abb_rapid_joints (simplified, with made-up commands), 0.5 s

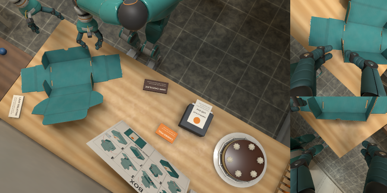R joints 98 77 -84 103 -61 75 -98, 437 -217 155, -9 29 -95, 77 -59 -25, 118, tips 0 -69 145, 12 67 147, -12 67 147. L joints 122 26 -101 109 -92 77 64, 404 -8 107, 37 22 -90, 72 -68 13, 31, tips 0 25 145, 12 -23 146, -12 -24 146. Torso joints 478. Base. Camera 636 466 1105, -17 -13 -98, -57 82 -1
T_ROB_R: MoveAbsJ [98.2,76.8,-83.9,103.3,-61.5,75.2,-97.9], v10, fine, tool0;
T_ROB_R: g_MoveTo 118.3;
T_ROB_R: Set_thumb [0.0,-68.5,145.4];
T_ROB_R: Set_index [11.5,66.7,146.6];
T_ROB_R: Set_middle [-11.5,67.2,147.1];
T_ROB_L: MoveAbsJ [122.3,26.0,-100.8,108.6,-92.2,77.4,64.2], v10, fine, tool0;
T_ROB_L: g_MoveTo 31.0;
T_ROB_L: Set_thumb [0.0,24.7,145.1];
T_ROB_L: Set_index [11.5,-23.2,146.2];
T_ROB_L: Set_middle [-11.5,-23.7,145.9];
Set_torso [478.5];
Set_base [0.0,0.0,0.0];

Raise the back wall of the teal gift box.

T_ROB_R: MoveAbsJ [98.2,76.8,-83.9,103.4,-61.5,75.1,-97.9], v10, fine, tool0;
T_ROB_R: g_MoveTo 117.8;
T_ROB_R: Set_thumb [0.0,-67.8,145.9];
T_ROB_R: Set_index [11.5,67.3,147.2];
T_ROB_R: Set_middle [-11.5,67.3,147.0];
T_ROB_L: MoveAbsJ [123.4,14.0,-104.6,101.0,-94.3,83.0,62.1], v100, fine, tool0;
T_ROB_L: g_MoveTo 33.4;
T_ROB_L: Set_thumb [0.0,26.4,146.1];
T_ROB_L: Set_index [11.5,-24.8,145.9];
T_ROB_L: Set_middle [-11.5,-25.3,146.2];
